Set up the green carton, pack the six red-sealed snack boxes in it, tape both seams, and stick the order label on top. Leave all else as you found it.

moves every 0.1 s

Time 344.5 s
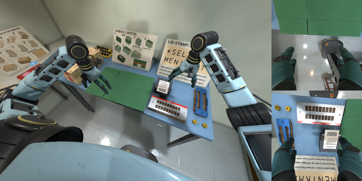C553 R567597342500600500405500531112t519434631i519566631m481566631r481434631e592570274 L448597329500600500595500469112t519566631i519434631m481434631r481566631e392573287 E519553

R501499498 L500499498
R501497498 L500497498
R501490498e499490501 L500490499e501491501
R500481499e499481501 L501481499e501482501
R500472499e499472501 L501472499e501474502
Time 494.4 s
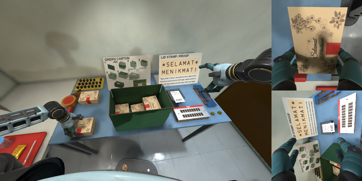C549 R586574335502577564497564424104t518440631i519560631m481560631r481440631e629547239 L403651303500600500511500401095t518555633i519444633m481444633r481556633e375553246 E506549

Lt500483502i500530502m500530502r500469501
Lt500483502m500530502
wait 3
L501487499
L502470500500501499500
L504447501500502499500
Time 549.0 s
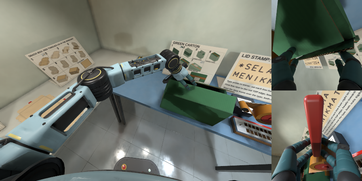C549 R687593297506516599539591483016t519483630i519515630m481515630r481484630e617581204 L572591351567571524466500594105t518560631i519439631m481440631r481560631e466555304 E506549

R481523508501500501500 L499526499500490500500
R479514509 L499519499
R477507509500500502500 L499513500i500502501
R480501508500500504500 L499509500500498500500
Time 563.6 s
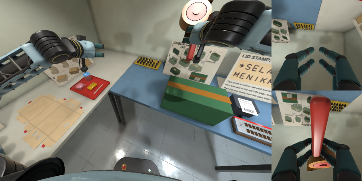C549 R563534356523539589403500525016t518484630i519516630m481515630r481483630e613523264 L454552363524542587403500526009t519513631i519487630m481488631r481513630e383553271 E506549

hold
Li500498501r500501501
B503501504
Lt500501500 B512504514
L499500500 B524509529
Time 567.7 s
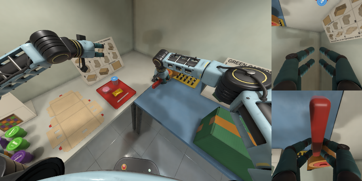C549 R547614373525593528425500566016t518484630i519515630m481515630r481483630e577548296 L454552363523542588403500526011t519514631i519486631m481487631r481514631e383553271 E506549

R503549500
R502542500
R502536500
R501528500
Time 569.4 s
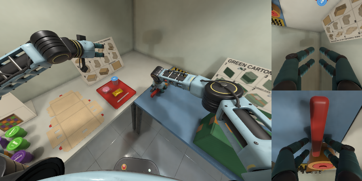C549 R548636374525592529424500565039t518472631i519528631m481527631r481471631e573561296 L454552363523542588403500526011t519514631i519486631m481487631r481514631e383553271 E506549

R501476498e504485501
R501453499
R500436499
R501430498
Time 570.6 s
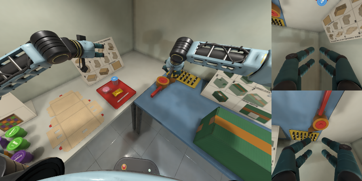C549 R557581366520578559409493541024t518479630i519519630m481520630r481480630e602533281 L454552363524542588403500526011t519514631i519486631m481487631r481514631e383553271 E506549

R534443470525473491500t500511497i500484495m500484495r500516495
R534444470526473491500t500503501i500497501m500497501r500503501
R534444470526473491500t500502501i500499502m500499502r500501502
R532446472525474491500t500497501i500504502r500496502
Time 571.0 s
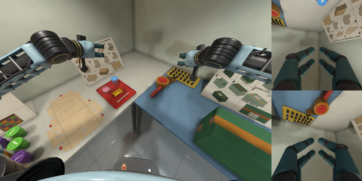C549 R568562358504556583401494509012t518485630i519513630m481513630r481487630e621536259 L454552364524542588403500526011t519514631i519486631m481487631r481514631e383553272 E506549

R523460479518481493500t500505498i500492497m500492497r500508497
R513478488t500500501i500500501m500501500r500499500
Rt500505499i500492497m500492497r500508497
Rt500509497i500486494m500486494r500514494
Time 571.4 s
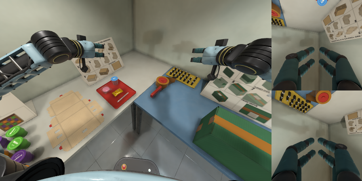C549 R573552353493543590400500492008t518486630i519510630m481511629r481489629e627541247 L454552364523542588403500526011t519514631i519486631m481487631r481514631e383553272 E506549

Rt500499501i500503501m500503502r500497502
Rt500497502i500507503m500506503
hold
hold
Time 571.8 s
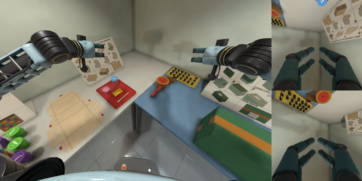C549 R574552353493542590400500492008t518487631i519511630m481512631r481488631e627541246 L454552364523542588403500526011t519514631i519486631m481487631r481514631e383553272 E506549

B498496494
B495490484
B491482472
B488474460
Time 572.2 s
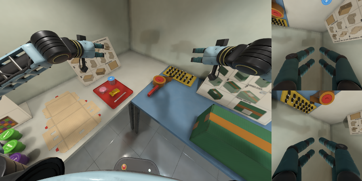C549 R574552353493543590400501492011t518487631i519513631m481513631r481486631e629541245 L454552363524542588403500526011t519514631i519486631m481487631r481514631e384553271 E506549

B484467450
B480461440
B477457433
B475453426
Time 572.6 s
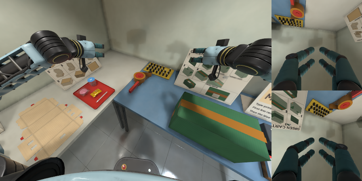C549 R574552353493543590400500492011t518487631i519513631m481513631r481486631e627541245 L454552363524542588403500526011t519514631i519486631m481487631r481514631e383553271 E506549

B473450421
B472448418
B471448417
B472448418
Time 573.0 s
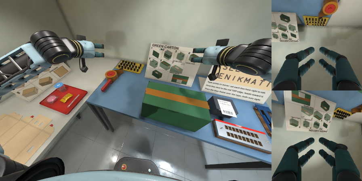C549 R573552353492542590400500492011t518487631i519513631m481513631r481486631e627541245 L454552363523542588403500526011t519514631i519486631m481487631r481514631e382553271 E506549

B473450421
B475452425
B476456431
B479461439
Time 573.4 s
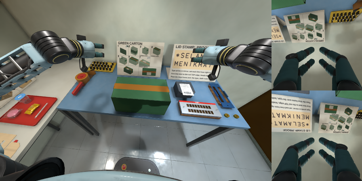C549 R573552353492542590400500492011t518487631i519513631m481513631r481486631e626541246 L454552364523542588403500526011t519514631i519486631m481487631r481514631e382553272 E506549

B483467449
B487474459
B491481470
B494488482
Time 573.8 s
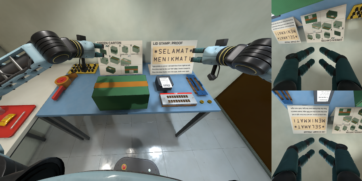C549 R573552353492542590400500492011t518487631i519513631m481513631r481486631e626541247 L453552364523542588403500526011t519514631i519486631m481487631r481514631e382553272 E506549

hold
hold
hold
hold
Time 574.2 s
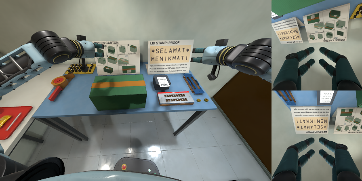C549 R574552353493542590400500492011t518487631i519513631m481513631r481486631e627541246 L454552364523542588403500526011t519514631i519486631m481487631r481514631e383553272 E506549

hold
hold
hold
hold
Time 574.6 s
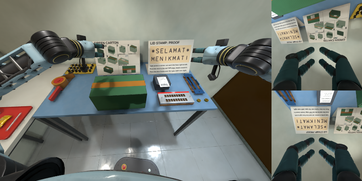C549 R574552353493542590400500492011t518487631i519513631m481513631r481486631e627541246 L454552364523542588403500526011t519514631i519486631m481487631r481514631e383553272 E506549

R496519500500507512500t500498500i500502500m500502500r500498500
R492539501500513525500t500496500i500504500m500504500r500497500
R489556502500518536500r500497500
R489562502500519539500t500496500i500504500m500504500r500496500
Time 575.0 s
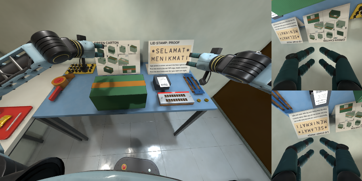C549 R572562354494541591402479503016t518484631i519516631m481516631r481484631e627544248 L454552364523542588403500526011t519514631i519486631m481487631r481514631e383553272 E506549

R488564502499518541500
R488565502498516541500t500497500i500504500m500504500r500496500
R488565502497515542500
R488566502496514542500t500497500i500504500m500504500r500496500e496522513
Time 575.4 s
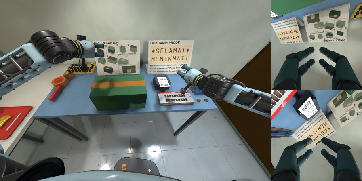C549 R568583355493541591424438522023t518480631i519520631m481520631r481480631e626551252 L454552364523542588403500526011t519514631i519486631m481487631r481514631e383553272 E506549

R488566502495512543500e495524512
R489566502494511543500t500496500i500504500m500503500r500496500e494526511
R489566502492510543500e493527511
R490562502490509540500i500502500m500502500
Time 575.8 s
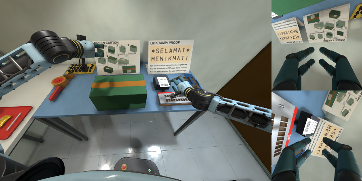C549 R564605356485542590465413535031t518477631i519523631m481523631r481476631e624559256 L454552364523542588403500526011t519514631i519486631m481487631r481514631e383553272 E506549

R493544501492506529500
R496524500
hold
hold
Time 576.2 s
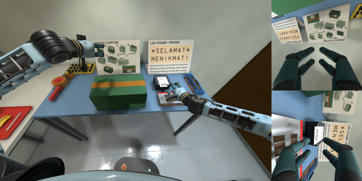C549 R562616357479544587489410542032t518476631i519524631m481524631r481476631e623564257 L454552364523542588403500526011t519514631i519486631m481487631r481514631e383553272 E506549

hold
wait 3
R500499500
hold
hold
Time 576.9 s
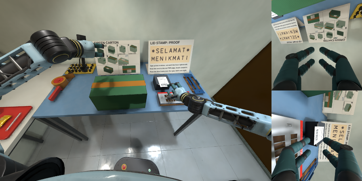C549 R562616357479544587489410542032t518476631i519524631m481524631r481476631e623564257 L454552364523542588403500526011t519514631i519486631m481487631r481514631e383553272 E506549

hold
R497508509
R495517518
R493522525500501500500
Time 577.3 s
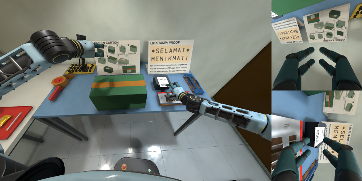C549 R561619361479544587489410542032t518476631i519524631m481524631r481476631e621565260 L454552364523542588403500526011t519514631i519486631m481487631r481514631e383553272 E506549

R493521525
R494514523
R495509520
R496504518
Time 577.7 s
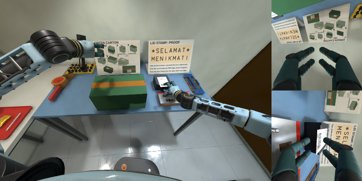C549 R559624368480544588490410543032t518476631i519524631m481524631r481476631e616569266 L454552363523542588403500526011t519514631i519486631m481487631r481514631e383553272 E506549

R496502517
R497501512
hold
hold
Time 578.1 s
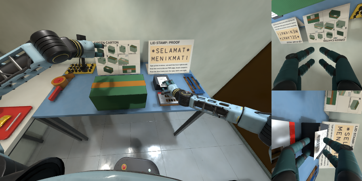C549 R558625372480544588490410543032t518476631i519524631m481524631r481476631e614570269 L454552363523542588403500526011t519514631i519486631m481487631r481514631e383553272 E506549

hold
Rt500506500i500494500m500495500r500505500
R500499499
Rm500495500r500505500
Rt500504500i500495500m500495500r500505500
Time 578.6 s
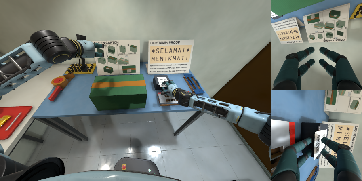C549 R558625372480544588490410543021t518481631i519519631m481520631r481480631e614570269 L454552364523542588403500526011t519514631i519486631m481487631r481514631e383553272 E506549

Rt500504499i500495499m500495499r500505499
Rt500502500i500498500m500497500r500503500
Rt500504498i500494498m500494498r500506498
Rt500504500i500496500m500496500r500504500
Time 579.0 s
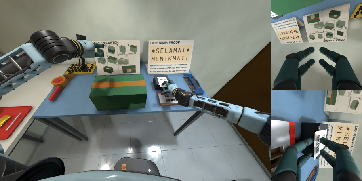C549 R558625372480544588490410543013t518485630i519514630m481515630r481485630e614570269 L454552364523542588403500526011t519514631i519486631m481487631r481514631e383553272 E506549

Rt500504500i500496500m500496500r500504500
Rt500503501i500497501m500497501r500503501
Rt500504501i500496501m500497501r500504501
Rt500504500i500496500m500496500r500504500
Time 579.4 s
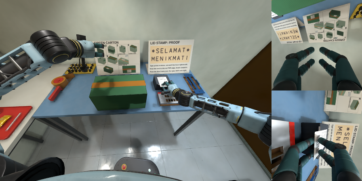C549 R558625372480544588490410543004t518490631i519510631m481511631r481489631e614570269 L454552364523542588403500526011t519514631i519486631m481487631r481514631e383553272 E506549

Rt500505500i500495500m500495500r500505500
Rt500505500i500495500m500495500r500505500
Ri500499500m500495500r500505500
Rt500503498i500495497m500496498r500504498
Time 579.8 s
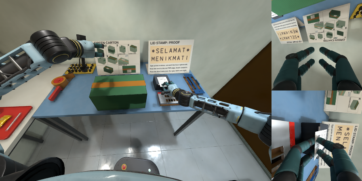C549 R558625372480544588490410543000t518493632i519508632m481508632r481493632e614570270 L454552364523542588403500526011t519514631i519486631m481487631r481514631e383553272 E506549

Rt500506496i500488494m500490495r500510495
Rt500510494i500482491m500484491r500515491
Rt500509495i500483492m500485492
Ri500484492
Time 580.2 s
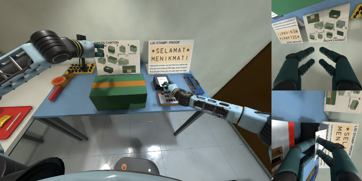C549 R558625373480544588490410542000t518494630i519507631m481506630r481494630e614570270 L454552364523542588403500526011t519514631i519486631m481487631r481514631e383553272 E506549

Ri500485492
R501500495
R503498488
R504495481
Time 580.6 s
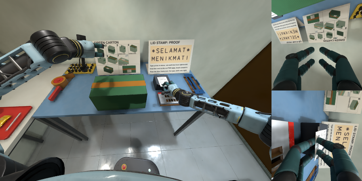C549 R558624371480544588490410542000t518494630i519507631m481506630r481494630e614570268 L454552363523542588403500526011t519514631i519486631m481487631r481514631e383553271 E506549

R506491473e513491485
R506486471
R506482473
R505477474
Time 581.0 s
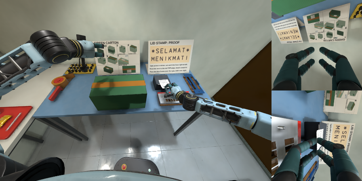C549 R560620363480544588490410543000t518495629i519507630m481506630r481495630e619567264 L454551364523542588403500526011t519514631i519486631m481487631r481514631e383553272 E506549

R505469474t500507497i500485492r500512494 L499501500498499500500
R505459475 L498501497496499499500
R505450476 L497501494494497498500
R503442481501499501500 L495502492491496498500
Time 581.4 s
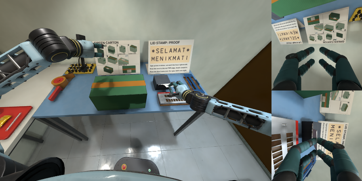C549 R562607355480544588490410543000t518495630i519506630m481506630r481495630e624561255 L453552363522546586403502524011t519514631i519486631m481487631r481514631e383553272 E506549

R499436486502498501500 L494503491488496497500
R492436496504495502500e506479489 L493504490485495497500
R482440506508491504500e501484500 L492505489484495496500
R471446517512486506500e497488512 L492504489484495496500
